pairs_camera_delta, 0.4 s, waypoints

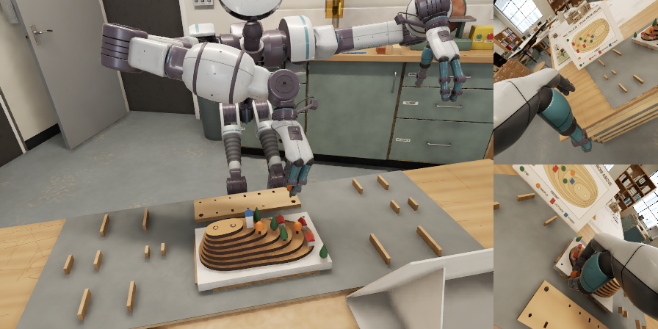R 115 56 882, -12 87 48, 26 50 -83, 5, tips 21 39 153, 24 74 155, 9 55 79. L 562 -231 1015, 6 86 51, -15 -50 85, 119, tips 21 14 152, 30 -130 154, 6 -130 154. Base. Camera 1393, -6 -86 -51

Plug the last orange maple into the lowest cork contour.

R: position x=+31 y=+37 z=-23 rotation rx=-0.5 ry=-1.6 rz=-1.2 grip=-5 thumb thumb_x=+1 thumb_y=+9 thumb_z=-3 index index_x=+1 index_y=-10 index_z=-3 middle middle_x=+0 middle_y=+0 middle_z=+0 | L: position x=+0 y=+0 z=-1 rotation rx=+0.0 ry=-0.2 rz=+0.3 | base forward=+1 left=+0 turn_left=+0.0
